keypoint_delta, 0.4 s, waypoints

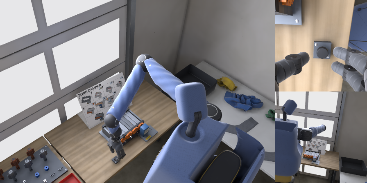R -59 1658 985, 1 100 0, 69 -1 -72, 42, tips 0 -33 176, 15 31 178, -15 31 178. Base. Camera 1736, 4 72 69, 100 -5 0

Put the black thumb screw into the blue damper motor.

R499506499495499502501499496t500501501i500500500m500500499 B500500501
